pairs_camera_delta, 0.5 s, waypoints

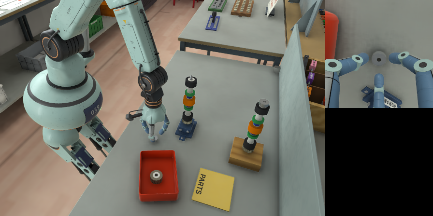R -32 99 971, -1 76 65, 13 -64 76, 40, tips 0 -28 147, 24 14 147, -24 14 147. Base. Camera 745, 1 -76 -65

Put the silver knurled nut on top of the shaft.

position x=+0 y=+18 z=+15 rotation rx=+0.1 ry=-2.9 rz=-2.4 grip=+1 thumb thumb_x=+0 thumb_y=+0 thumb_z=+0 index index_x=+0 index_y=+0 index_z=+0 middle middle_x=+0 middle_y=+0 middle_z=+0
